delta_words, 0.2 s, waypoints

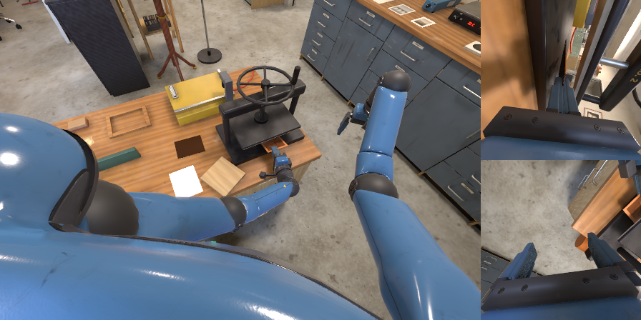R 429 597 469, 0 100 0, -94 0 35, 94. L 160 782 523, -15 23 96, -4 -97 23, 2. Camera 822, 0 86 51, 100 0 0

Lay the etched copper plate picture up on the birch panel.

R right 1 near 1 tipaway 0 L right 15 up 7 near 35 tipaway 1 close 2
